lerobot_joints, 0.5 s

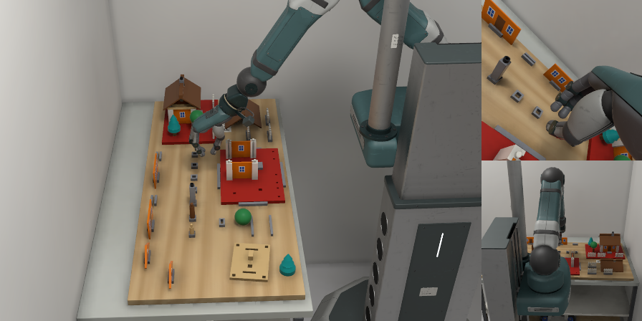R joints -86 41 107 -7 -4, 91 585 114, 4 2 -100, 3 100 2, 13, tips 16 33 123, 24 61 125, 7 61 125. Torso joints 687. Base. Camera -1325 553 1118, 80 -3 -59, -4 -100 -1
{"j1.pos": -85.7, "j2.pos": 41.0, "j3.pos": 107.4, "j4.pos": -6.5, "j5.pos": -3.5, "grip.pos": 14, "thumb_x.pos": 15.5, "thumb_y.pos": 33.1, "thumb_z.pos": 123.3, "index_x.pos": 23.5, "index_y.pos": 61.1, "index_z.pos": 125.0, "middle_x.pos": 6.5, "middle_y.pos": 61.0, "middle_z.pos": 124.8, "t1.pos": 686.7, "forward.pos": 0.0, "left.pos": 0.0, "turn_left.pos": 0.0}

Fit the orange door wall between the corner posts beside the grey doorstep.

{"j1.pos": -89.0, "j2.pos": 59.3, "j3.pos": 68.8, "j4.pos": 14.7, "j5.pos": -0.8, "grip.pos": 13, "thumb_x.pos": 15.4, "thumb_y.pos": 33.4, "thumb_z.pos": 123.2, "index_x.pos": 23.5, "index_y.pos": 60.9, "index_z.pos": 124.9, "middle_x.pos": 6.6, "middle_y.pos": 60.9, "middle_z.pos": 124.8, "t1.pos": 686.7, "forward.pos": 0.0, "left.pos": 0.0, "turn_left.pos": 0.0}
